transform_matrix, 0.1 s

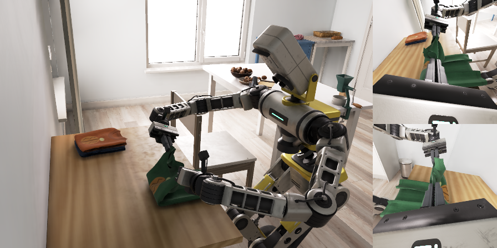R 532 -70 139, 6 96 -26, 91 5 41, 4. L 536 91 139, 6 -97 -25, -91 5 -41, 3. Base. Camera 859 933 710, -33 -85 -41, -94 35 3
right matrix: -0.404 0.913 0.065 0.532 0.260 0.047 0.965 -0.070 0.877 0.406 -0.256 0.139; gripper: 0.004
left matrix: -0.406 -0.912 0.056 0.536 -0.253 0.053 -0.966 0.091 0.878 -0.406 -0.253 0.139; gripper: 0.003
base: 0.000 0.000 0.000

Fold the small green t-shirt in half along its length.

right matrix: -0.502 0.863 0.059 0.518 0.266 0.089 0.960 -0.070 0.823 0.497 -0.275 0.129; gripper: 0.001
left matrix: -0.504 -0.862 0.050 0.521 -0.260 0.096 -0.961 0.092 0.824 -0.497 -0.272 0.129; gripper: 0.000
